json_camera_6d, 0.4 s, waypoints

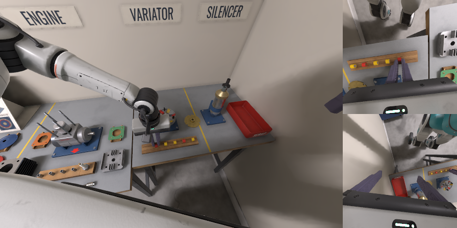R 400 -7 221, 0 65 76, -98 -15 13, 128. L -71 131 524, 0 65 76, -98 14 -12, 12. Base. Head 11 49. Camera 1336, 0 -65 -76
{"right": {"position": [0.400, -0.007, 0.221], "rotation": [-0.198, 0.743, -0.639, -0.980, -0.150, 0.129], "gripper": 0.128}, "left": {"position": [-0.071, 0.131, 0.524], "rotation": [0.179, 0.749, -0.637, -0.984, 0.136, -0.117], "gripper": 0.012}, "base": [0.000, 0.000, 0.000], "head": [0.199, 0.861]}

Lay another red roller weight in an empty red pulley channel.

{"right": {"position": [0.400, -0.007, 0.221], "rotation": [-0.198, 0.744, -0.639, -0.980, -0.150, 0.129], "gripper": 0.128}, "left": {"position": [-0.071, 0.121, 0.514], "rotation": [0.171, 0.751, -0.638, -0.985, 0.130, -0.111], "gripper": 0.008}, "base": [0.000, 0.000, 0.000], "head": [0.197, 0.860]}
